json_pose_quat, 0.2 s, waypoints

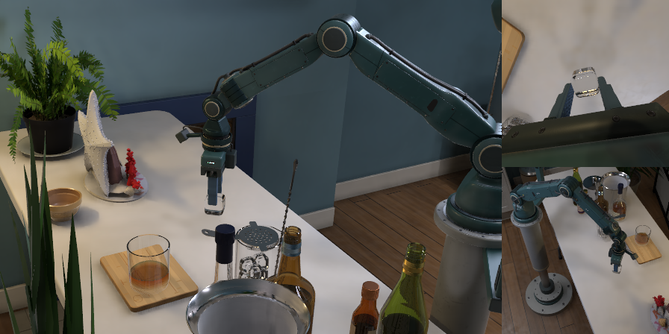R 573 -64 92, 0 0 -100, 12 -99 0, 43. Camera 173 1200 776, 22 -88 -42, -96 -26 5
{"arm": {"position": [0.573, -0.064, 0.092], "rotation": [0.000, -0.998, -0.060, -0.002], "gripper": 0.043}}

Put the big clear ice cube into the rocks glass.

{"arm": {"position": [0.580, -0.027, 0.132], "rotation": [0.000, -0.998, -0.059, -0.001], "gripper": 0.038}}
